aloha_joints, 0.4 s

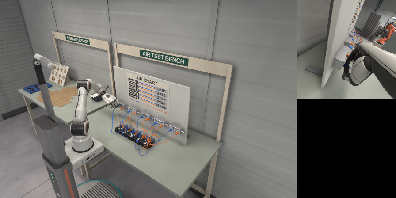R joints -40 40 82 -78 103 118, 632 223 980, 29 -20 -94, -1 -98 20, 0, tips 23 52 154, 26 80 157, 9 64 89, -15 61 79, -31 60 72. Torso joints 547. Base. Camera -578 -1274 2063, 67 58 -46, 65 -76 -2
[-0.698, 0.705, 1.438, -1.362, 1.799, 2.068, 0.00, 0.023, 0.052, 0.154, 0.026, 0.080, 0.157, 0.009, 0.064, 0.089, -0.015, 0.061, 0.079, -0.031, 0.060, 0.072, 0.547, 0.000, 0.000, 0.000]

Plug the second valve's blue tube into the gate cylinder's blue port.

[-0.698, 0.702, 1.435, -1.365, 1.803, 2.054, 0.00, 0.027, 0.071, 0.144, 0.030, 0.059, 0.144, 0.009, 0.064, 0.089, -0.015, 0.061, 0.078, -0.031, 0.060, 0.072, 0.547, 0.000, 0.000, 0.000]
